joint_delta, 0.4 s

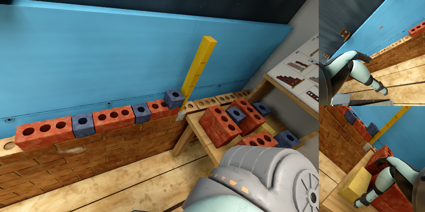R joints -48 10 58 94 121 -62 -53, -22 -595 665, 13 -5 -99, 90 -41 14, 81, tips 13 -21 97, 18 99 98, 3 100 99. L joints -64 82 118 114 145 -105 48, 317 458 1120, 0 0 -100, -100 0 0, 81, tips 13 10 103, 18 -89 104, 3 -90 105. Torso joints 139. Base. Head -49 38. Camera 185 -65 1245, 34 -59 -73, -73 -66 20

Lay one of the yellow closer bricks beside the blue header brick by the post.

R504500500492497500494500t500500500i500500500 B500500500
